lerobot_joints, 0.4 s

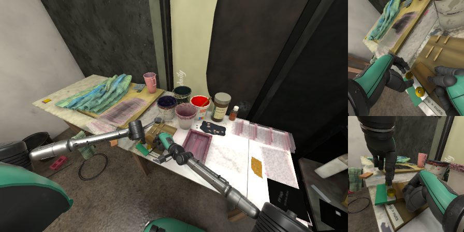R joints 40 -1 -71 59 66 1 -2, 470 261 33, 8 72 -69, 76 41 51, 0, tips 21 44 80, 17 51 125, 6 44 75, -10 40 66, -22 38 60. L joints 37 63 -58 113 22 -84 105, 451 329 52, 0 -2 -100, -61 -79 2, 28, tips 20 -26 124, 25 -71 126, 5 -67 125, -9 -40 60, -22 -39 54. Torso joints 240. Base. Camera 138 25 596, 69 23 -69, 29 -96 -4
{"right_j1.pos": 40.0, "right_j2.pos": -1.4, "right_j3.pos": -70.8, "right_j4.pos": 59.2, "right_j5.pos": 65.7, "right_j6.pos": 1.1, "right_j7.pos": -2.2, "right_grip.pos": 0, "right_thumb_x.pos": 21.3, "right_thumb_y.pos": 43.9, "right_thumb_z.pos": 80.4, "right_index_x.pos": 16.6, "right_index_y.pos": 51.1, "right_index_z.pos": 125.4, "right_middle_x.pos": 5.9, "right_middle_y.pos": 43.8, "right_middle_z.pos": 74.7, "right_ring_x.pos": -10.1, "right_ring_y.pos": 40.2, "right_ring_z.pos": 66.3, "right_little_x.pos": -22.5, "right_little_y.pos": 38.3, "right_little_z.pos": 60.2, "left_j1.pos": 37.3, "left_j2.pos": 63.4, "left_j3.pos": -58.2, "left_j4.pos": 113.2, "left_j5.pos": 22.4, "left_j6.pos": -84.2, "left_j7.pos": 104.5, "left_grip.pos": 29, "left_thumb_x.pos": 20.4, "left_thumb_y.pos": -25.9, "left_thumb_z.pos": 123.5, "left_index_x.pos": 24.5, "left_index_y.pos": -70.7, "left_index_z.pos": 125.6, "left_middle_x.pos": 5.3, "left_middle_y.pos": -67.1, "left_middle_z.pos": 124.9, "left_ring_x.pos": -9.5, "left_ring_y.pos": -40.1, "left_ring_z.pos": 59.5, "left_little_x.pos": -21.8, "left_little_y.pos": -39.2, "left_little_z.pos": 54.1, "t1.pos": 239.9, "forward.pos": 0.0, "left.pos": 0.0, "turn_left.pos": 0.0}

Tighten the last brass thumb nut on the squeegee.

{"right_j1.pos": 40.4, "right_j2.pos": -1.5, "right_j3.pos": -71.8, "right_j4.pos": 58.0, "right_j5.pos": 66.0, "right_j6.pos": 1.4, "right_j7.pos": -1.8, "right_grip.pos": 0, "right_thumb_x.pos": 21.3, "right_thumb_y.pos": 44.0, "right_thumb_z.pos": 80.5, "right_index_x.pos": 15.8, "right_index_y.pos": 52.4, "right_index_z.pos": 125.2, "right_middle_x.pos": 5.9, "right_middle_y.pos": 43.8, "right_middle_z.pos": 74.6, "right_ring_x.pos": -10.0, "right_ring_y.pos": 40.1, "right_ring_z.pos": 66.5, "right_little_x.pos": -22.4, "right_little_y.pos": 38.8, "right_little_z.pos": 60.5, "left_j1.pos": 38.0, "left_j2.pos": 56.5, "left_j3.pos": -56.2, "left_j4.pos": 108.4, "left_j5.pos": 22.9, "left_j6.pos": -95.9, "left_j7.pos": 114.1, "left_grip.pos": 36, "left_thumb_x.pos": 16.2, "left_thumb_y.pos": -22.3, "left_thumb_z.pos": 124.1, "left_index_x.pos": 23.5, "left_index_y.pos": -71.5, "left_index_z.pos": 125.3, "left_middle_x.pos": 6.1, "left_middle_y.pos": -70.4, "left_middle_z.pos": 124.5, "left_ring_x.pos": -9.4, "left_ring_y.pos": -39.3, "left_ring_z.pos": 64.1, "left_little_x.pos": -20.9, "left_little_y.pos": -39.5, "left_little_z.pos": 57.3, "t1.pos": 239.5, "forward.pos": 0.1, "left.pos": 0.1, "turn_left.pos": 0.0}
